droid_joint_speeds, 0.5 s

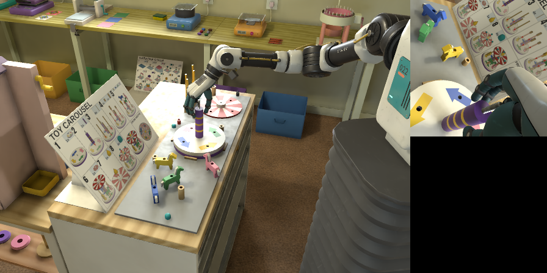R joints 8 55 85 71 -61 -28, 456 -514 951, 0 0 -100, 94 35 0, 36, tips 15 21 124, 24 73 125, 6 72 125, -10 40 66, -21 39 60. Torso joints 449. Base. Camera 560 622 1652, -9 -81 -58, -99 11 0

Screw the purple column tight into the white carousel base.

[0.94, -0.34, -1.05, -0.04, -1.11, -1.80, 0.62, 0.000, 0.000, 0.000, 0.000, 0.000, 0.000, 0.000, 0.000, 0.000, 0.000, 0.000, 0.000, 0.000, 0.000, 0.000, 0.000, 0.000, 0.000, 0.000]
